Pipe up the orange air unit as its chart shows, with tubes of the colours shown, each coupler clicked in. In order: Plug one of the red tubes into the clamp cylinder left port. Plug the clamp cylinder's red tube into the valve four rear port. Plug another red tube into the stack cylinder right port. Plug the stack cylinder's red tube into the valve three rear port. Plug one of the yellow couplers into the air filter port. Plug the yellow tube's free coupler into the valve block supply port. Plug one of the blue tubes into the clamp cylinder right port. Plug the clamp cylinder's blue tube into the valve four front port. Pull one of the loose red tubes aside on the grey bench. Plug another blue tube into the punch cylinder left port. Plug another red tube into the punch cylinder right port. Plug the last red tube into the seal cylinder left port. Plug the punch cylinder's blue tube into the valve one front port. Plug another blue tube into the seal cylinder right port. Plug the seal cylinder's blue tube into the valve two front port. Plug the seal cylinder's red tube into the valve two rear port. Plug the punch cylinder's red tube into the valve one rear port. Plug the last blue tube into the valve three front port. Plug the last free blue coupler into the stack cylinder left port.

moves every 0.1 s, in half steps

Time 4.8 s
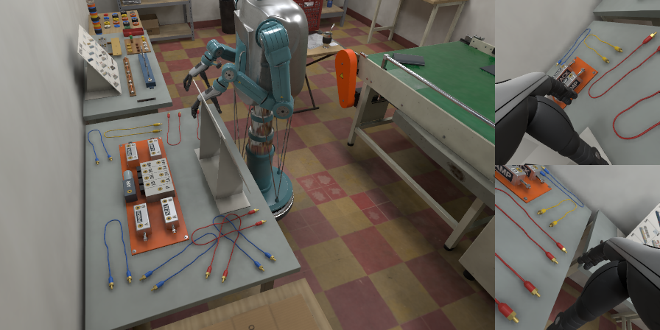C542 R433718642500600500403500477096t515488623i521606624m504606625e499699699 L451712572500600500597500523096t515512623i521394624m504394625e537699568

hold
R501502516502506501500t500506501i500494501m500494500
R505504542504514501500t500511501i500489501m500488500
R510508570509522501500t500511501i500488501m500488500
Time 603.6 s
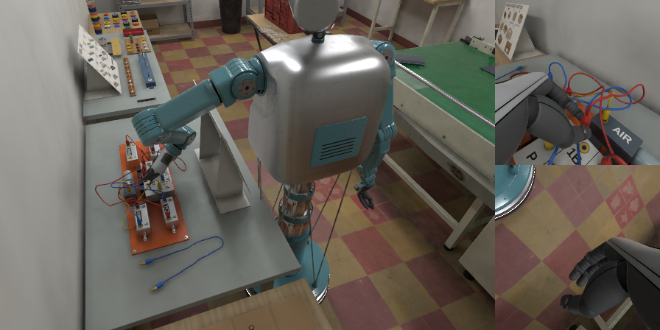C542 R649809516545570445484567572025t515527624i521567625m504567626e625689508 L399725480431572503504499600002t513466624i517443626m506455563e424648452

hold
hold
hold
hold
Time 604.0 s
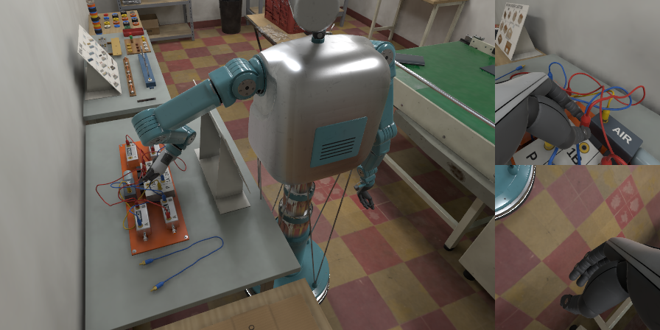C542 R649809516545570445484567572025t515527624i521567625m504567626e625689508 L399725480431572503504499600002t512466624i517443626m506455563e424648452

hold
hold
hold
hold
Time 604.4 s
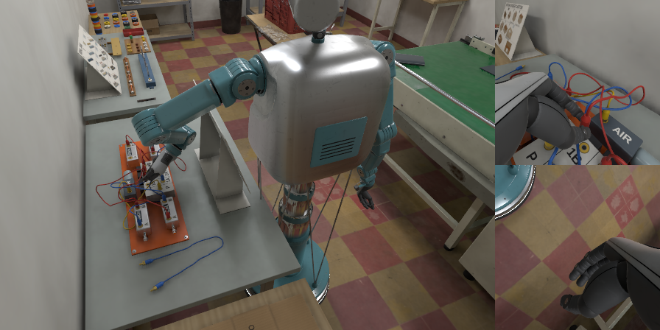C542 R649809516545570445484567572025t515527624i521567625m504567626e625689508 L399725480431572503504499600002t512466624i517443626m506455563e424648452

hold
hold
hold
hold
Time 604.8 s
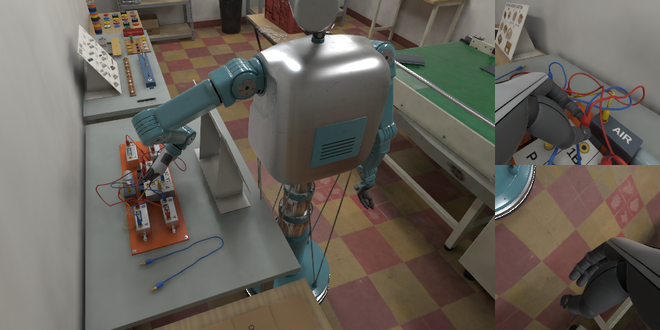C542 R649809516545570445484567572025t515527624i521567625m504567626e625689508 L399725480431572503504499600002t512466624i517443626m506455563e424648452

hold
hold
hold
hold
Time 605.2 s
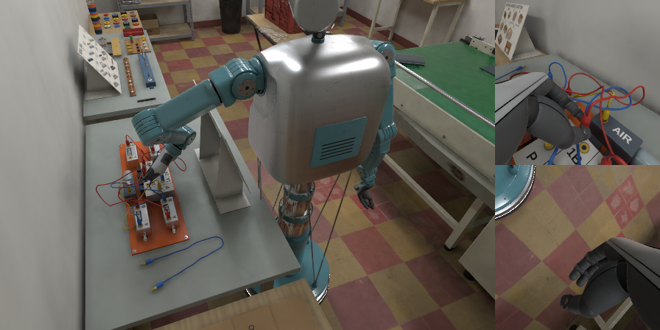C542 R649809516545570445484567572025t515527624i521567625m504567626e625689508 L399725480431572503504499600002t512466624i517443626m506455563e424648452

hold
hold
hold
hold
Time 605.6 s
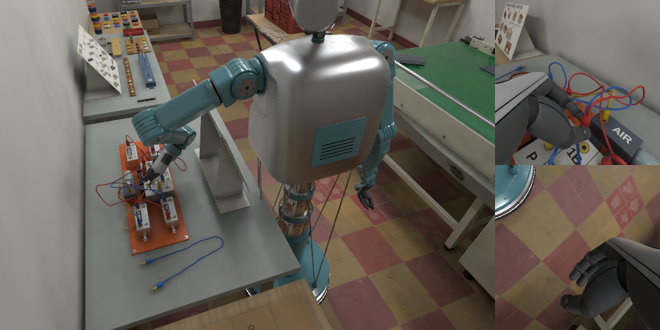C542 R649809516545570445484567572025t515527624i521567625m504567626e625689508 L399725480431572503504499600002t512466624i517443626m506455563e424648452

hold
hold
hold
Lt503491498i501510497
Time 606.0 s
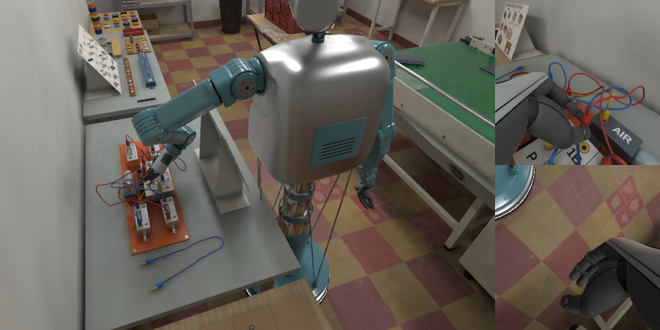C542 R649809516545570445484567572025t515527624i521567625m504567626e625689508 L399725480431572503504499600002t512466624i517443626m506455563e424648452

hold
hold
hold
hold
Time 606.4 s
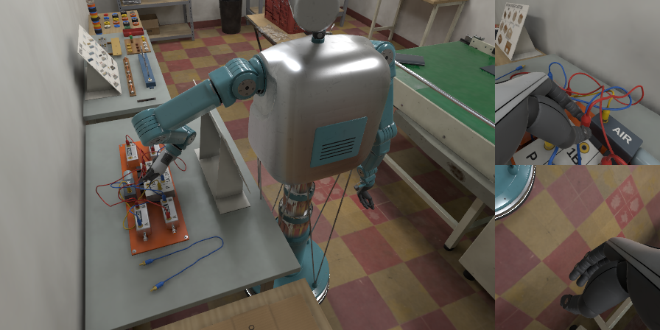C542 R649809516545570445484567572025t515527624i521567625m504567626e625689508 L399725480431572503504499600003t513467624i517443626m506455563e424648452

hold
hold
hold
hold
